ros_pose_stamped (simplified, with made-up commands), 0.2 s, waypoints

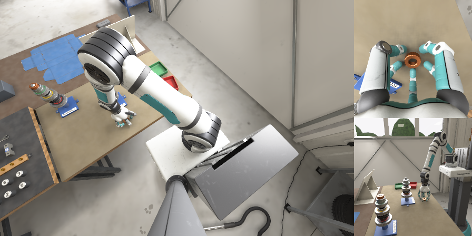R 459 279 816, 0 0 -100, 7 100 0, 56, tips 0 -36 147, 34 -11 147, 21 29 147, -21 29 147, -34 -11 147. Base. Camera -9 158 1644, 32 -21 -92, -53 -85 0
pose: {position: {x: 0.4589, y: 0.2789, z: 0.8157}, orientation: {x: -0.034, y: -0.999, z: 0.001, w: 0.000}}
gripper: {position: 0.0561}
thumb: {thumb_x: 0.0000, thumb_y: -0.0358, thumb_z: 0.1465}
index: {index_x: 0.0340, index_y: -0.0111, index_z: 0.1469}
middle: {middle_x: 0.0208, middle_y: 0.0295, middle_z: 0.1468}
ring: {ring_x: -0.0213, ring_y: 0.0293, ring_z: 0.1469}
little: {little_x: -0.0343, little_y: -0.0111, little_z: 0.1468}
base: {forward: 0.0000, left: 0.0000, turn_left: 0.000}

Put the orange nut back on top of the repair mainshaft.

pose: {position: {x: 0.4585, y: 0.2783, z: 0.8162}, orientation: {x: -0.034, y: -0.999, z: 0.001, w: 0.000}}
gripper: {position: 0.0328}
thumb: {thumb_x: 0.0000, thumb_y: -0.0259, thumb_z: 0.1465}
index: {index_x: 0.0232, index_y: -0.0078, index_z: 0.1470}
middle: {middle_x: 0.0149, middle_y: 0.0202, middle_z: 0.1469}
ring: {ring_x: -0.0148, ring_y: 0.0201, ring_z: 0.1469}
little: {little_x: -0.0235, little_y: -0.0078, little_z: 0.1468}
base: {forward: -0.0001, left: -0.0006, turn_left: 0.000}
